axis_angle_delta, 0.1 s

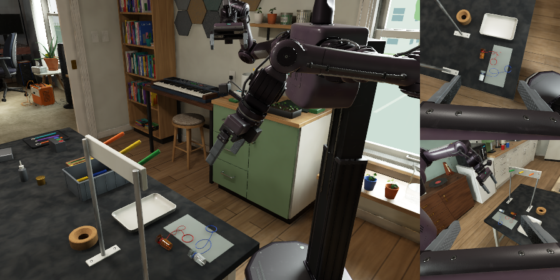R 365 -66 1333, 9 89 -44, 99 -12 -4, 110. L 430 404 1118, 43 -21 -88, -62 -77 -12, 103. Camera 518 1134 1467, -7 -92 -39, -100 7 0

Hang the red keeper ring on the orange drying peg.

right position: 0.0 0.0 0.0; rotation: 0.81 -0.56 0.20 0.1
left position: 2.7 -1.4 -3.9; rotation: 0.13 0.00 0.99 7.6; gripper: 7.9
